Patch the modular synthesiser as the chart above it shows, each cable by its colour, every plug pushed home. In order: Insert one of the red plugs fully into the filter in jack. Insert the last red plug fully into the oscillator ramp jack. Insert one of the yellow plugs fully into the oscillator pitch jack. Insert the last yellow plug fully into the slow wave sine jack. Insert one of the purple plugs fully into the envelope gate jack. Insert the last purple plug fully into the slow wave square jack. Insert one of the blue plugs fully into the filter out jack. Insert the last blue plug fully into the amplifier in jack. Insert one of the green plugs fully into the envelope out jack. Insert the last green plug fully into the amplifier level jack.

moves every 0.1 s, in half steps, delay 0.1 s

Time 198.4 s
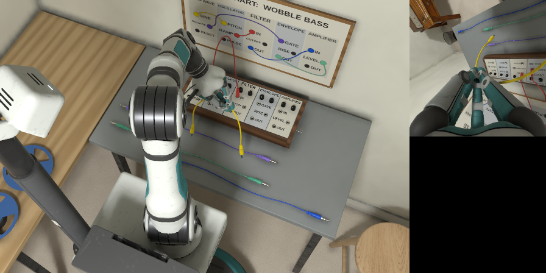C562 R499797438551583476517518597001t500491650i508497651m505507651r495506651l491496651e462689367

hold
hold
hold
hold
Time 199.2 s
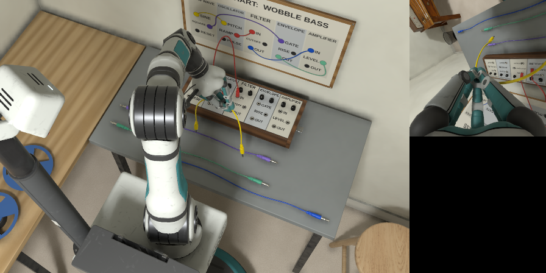C562 R499797438551583476517518597001t500491650i508497651m505507651r495506651l491496651e462689367

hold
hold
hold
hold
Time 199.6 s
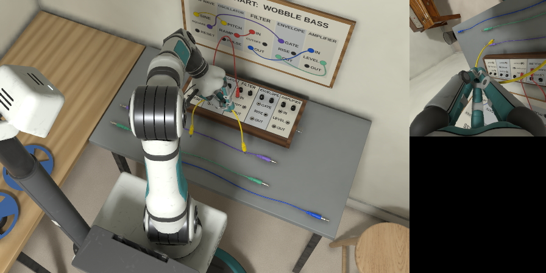C562 R499797438551583476517518597001t500491650i508497651m505507651r495506651l491496651e462689367

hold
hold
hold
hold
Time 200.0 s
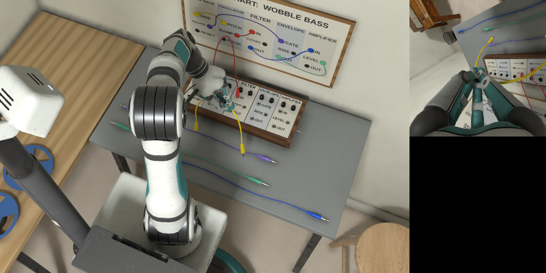C562 R499797438551583476517518597001t500491650i508497651m505507651r495506651l491496651e462689367

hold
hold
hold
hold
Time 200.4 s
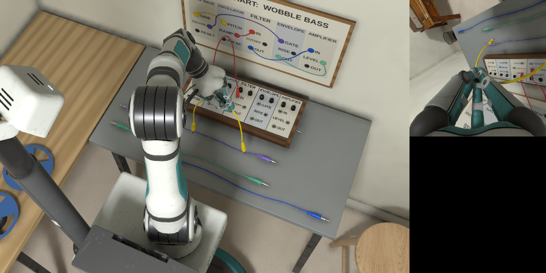C562 R499797438551583476517518597001t500491650i508497651m505507651r495506651l491496651e462689367

R506506493
R513514491
R525528487
R534538483
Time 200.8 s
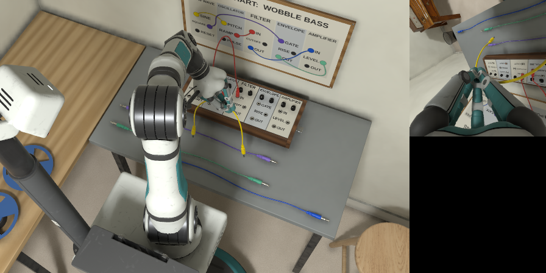C562 R500798437551583476517518597001t500491650i508497651m505507651r495506651l491496651e462690367

R542544479
R545542476
R548538472
R552532472
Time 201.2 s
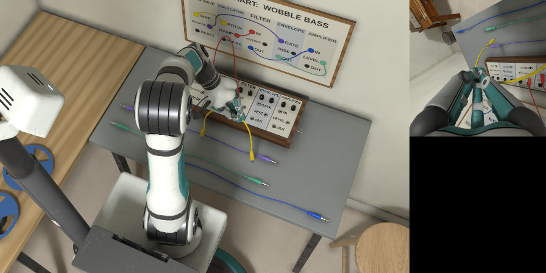C562 R509808433550583476517518597001t500491650i508497651m505507651r495506651l491496651e465691370

R555526470501500498500
R557522471
R559518471501500498500
R559516470499500498500
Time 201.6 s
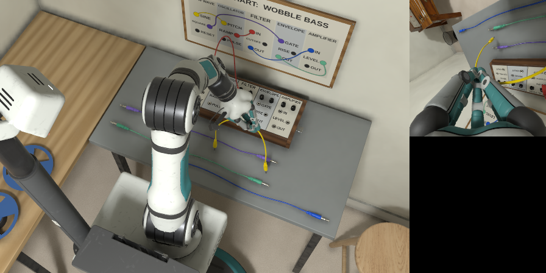C562 R520814428551583476518518597001t500491650i508497651m505507651r495506651l491496651e469691372

R558514467
R557514469501500498500
R559514470
R559516470499500498500
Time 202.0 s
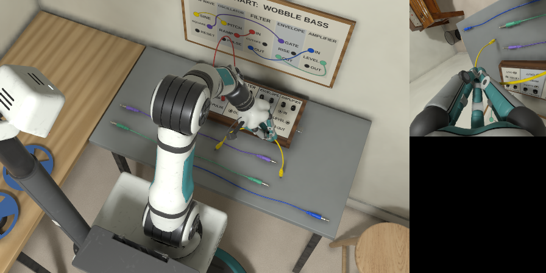C562 R533818422552582475518518597001t500491650i508497651m505507651r495506651l491496651e473692373

R557518469
R555522470
R554528472501500498500
R547534476
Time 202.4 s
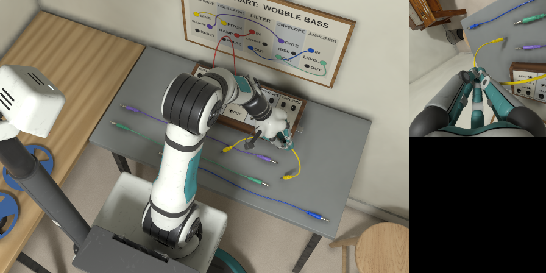C562 R546822416552581475518518597001t500491650i508497651m505507651r495506651l491496651e479694374

R523544486
R499554498499500498500
R476554510
R464550516499500496500
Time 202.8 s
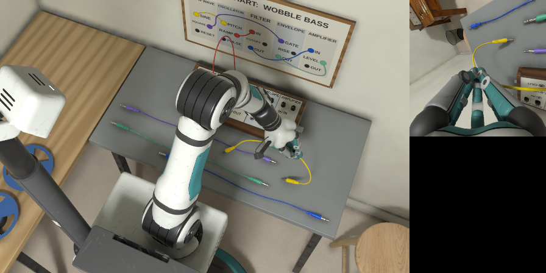C562 R551832413553581474518519597001t500491650i508497651m505507651r495506651l491496651e485698380

R455546518
R453544519499500498500
R453540519499500498500
R451540519499500498500
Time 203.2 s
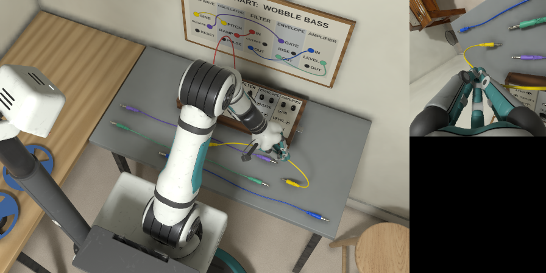C562 R543843417555579473519519596001t500491650i508497651m505507651r495506651l491496651e485703390

R451538519499500498500
R450536521499500498500
R450536521499500496500
R450538521499500496500
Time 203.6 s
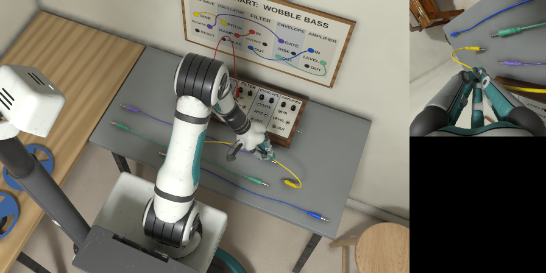C562 R532851422557577472519520596001t500491650i508497651m505508651r495505651l491496651e481710400

R451540519499500498500
R453540519499500498500
R457542519499500498500
R459546519499500498500
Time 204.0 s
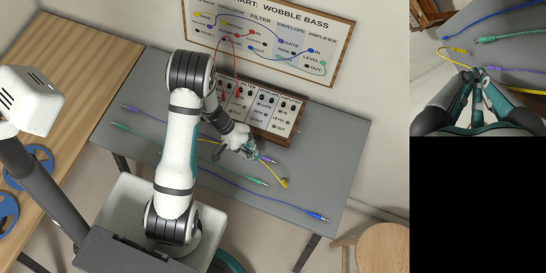C562 R521860427560575471520521596001t500491650i508497651m505508651r495505651l491496651e475717409

R462548516499500498500
R467546513
R474538511501500498500
R481528507
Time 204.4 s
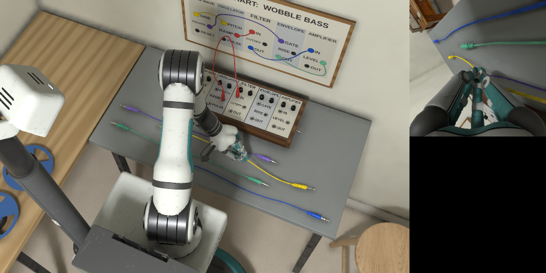C562 R513870431562573470521522595001t500491650i508497651m505507651r495505651l491496651e470727418

R489516503
R496506501
hold
hold
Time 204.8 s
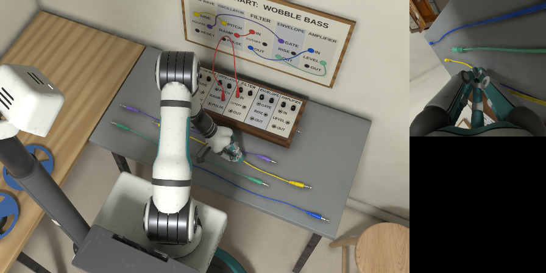C562 R510875432562572470521521595001t500491650i508497651m505508651r495505651l491496651e468731421

hold
hold
hold
R501500498
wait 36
Rt500513491i481506489m489483489r511486490l519507489
Rt500492498i501500495m501500495r499503496l499501495
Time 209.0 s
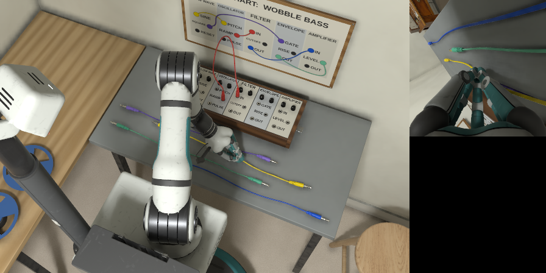C562 R510875432562572470521521595001t500491650i508497651m505508651r495505651l491496651e468731421

Rt500484498i519494498m512515498r488518499l482495498
Rt500482498i521494495m513517495r487520496l480495495
Rt500486499i520494495m511515496r488519496l481495495
Ri510497498m506508498r494509498l490497498
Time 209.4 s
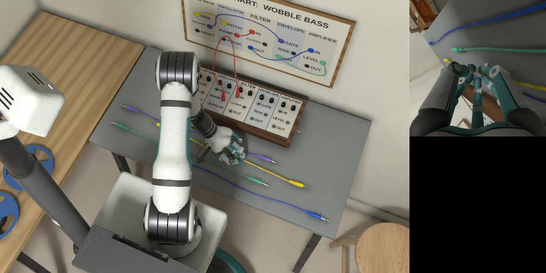C562 R510875432562572470521521595025t500478648i519494648m512516648r488516648l481493648e468731421

Ri503499500m502503500r498502500l497499500
hold
R501494498
R501490498
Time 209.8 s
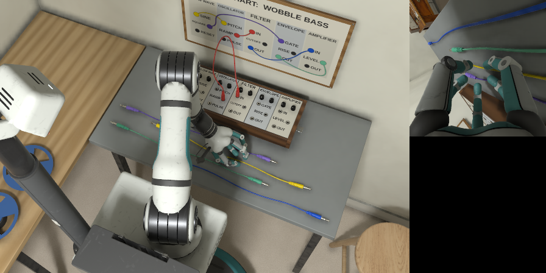C562 R510875432562572470521521595043t500471647i528491646m517523647r482524647l472491647e468731421

R501482496r501500500
R501474496
R501456498
R501438498
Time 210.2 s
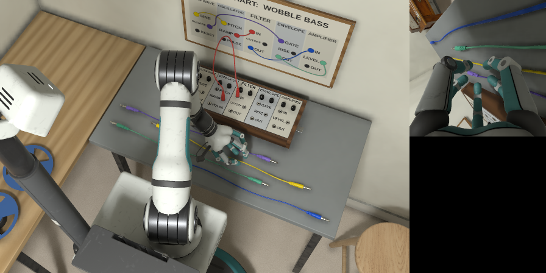C562 R510871432562572470521521596042t500471647i528491646m517524647r483524647l472491647e468729419

R501422496
R501414496
R502412499
R502418499498500499500
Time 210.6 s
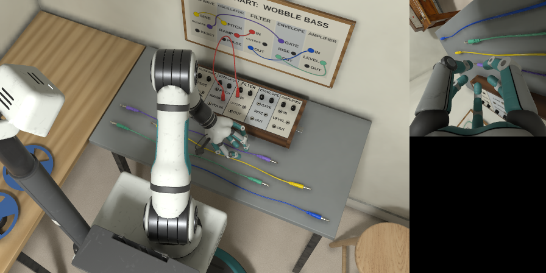C562 R510856432562573471521521596042t500471647i528491646m517524647r483524647l473491647e467716410

R501434496
R501452498
R501472498501500498500
R502486499
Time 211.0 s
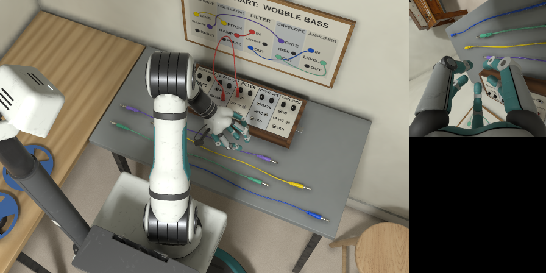C562 R510841432562572470520522595042t500471647i528491646m517524647r483524647l473491647e466707400

hold
hold
R501498496
hold
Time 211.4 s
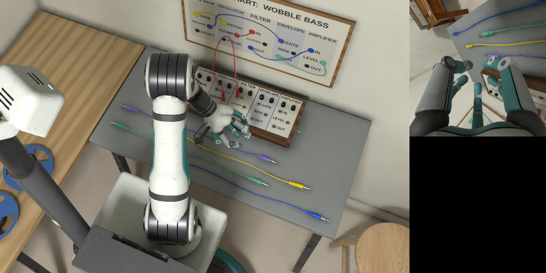C562 R510840432563572470521521595042t500471647i528491646m517524647r483524647l473491647e466706399

R499496498
R494490500505496504500
R486480504514492508500
R471472512525484514500
R456468520532478518500
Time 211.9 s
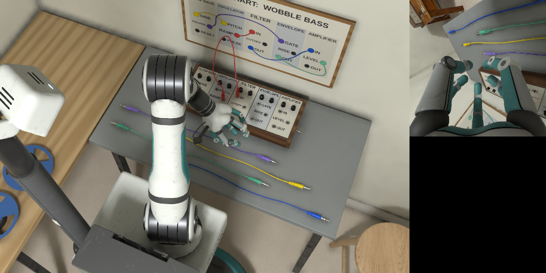C562 R507837434561576478516515598042t500471647i528491646m517524647r483524647l473491647e465703395

R444478527533474522500
R436494531532474526500
R433504536531474530500
R430510538528474533500
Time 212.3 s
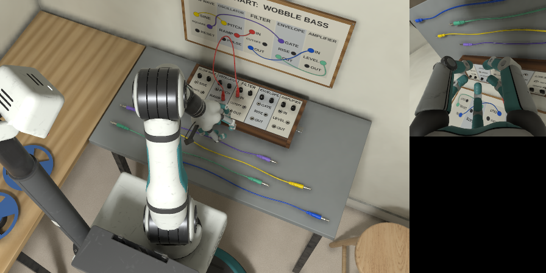C562 R494834441548587509496492600042t500471647i528491646m517524647r483524647l473491647e462695381

R428514539525474535500
R430514540525476537500
R450510527517484528500
R475506513508490515500
